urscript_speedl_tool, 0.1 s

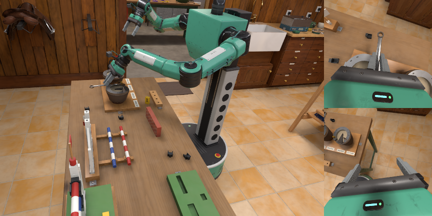R -196 432 1612, -44 82 -36, -63 0 77, 110. L -254 577 1093, -56 79 -26, -42 0 91, 13. Base. Camera 698, 5 55 84, 100 -9 0

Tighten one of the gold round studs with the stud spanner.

speedl(in_tool([0.000, 0.000, 0.000, 0.00, 0.00, 0.00]), a=5) # right
rq_move(0) # right
speedl(in_tool([-0.021, 0.007, -0.012, 0.00, 0.00, 0.00]), a=5) # left
rq_move(255) # left
set_base([0.000, 0.000, 0.00])
